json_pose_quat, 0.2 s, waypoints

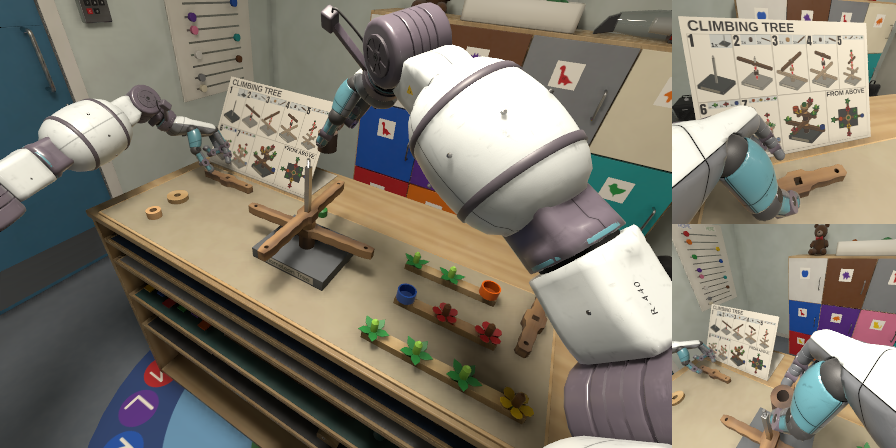R 829 29 328, -7 53 -85, 99 12 0, 19, tips 22 30 153, 23 83 154, 9 55 79. L 974 489 74, -3 -53 -85, -100 4 0, 32, tips 21 -22 153, 22 -95 155, 9 -54 92. Base. Camera 277 -255 572, 73 34 -59, 46 -88 7
{"right": {"position": [0.829, 0.029, 0.328], "rotation": [0.208, -0.638, -0.718, -0.182], "gripper": 0.019, "thumb": [0.022, 0.030, 0.153], "index": [0.023, 0.083, 0.154], "middle": [0.009, 0.055, 0.079]}, "left": {"position": [0.974, 0.489, 0.074], "rotation": [0.201, 0.665, -0.694, 0.189], "gripper": 0.032, "thumb": [0.021, -0.022, 0.153], "index": [0.022, -0.095, 0.155], "middle": [0.009, -0.054, 0.092]}, "base": [0.000, 0.000, 0.000]}

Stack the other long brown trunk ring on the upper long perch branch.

{"right": {"position": [0.826, 0.057, 0.321], "rotation": [0.207, -0.638, -0.719, -0.181], "gripper": 0.004, "thumb": [0.022, 0.038, 0.151], "index": [0.024, 0.074, 0.153], "middle": [0.009, 0.056, 0.079]}, "left": {"index": [0.022, -0.094, 0.155], "middle": [0.009, -0.054, 0.093]}}
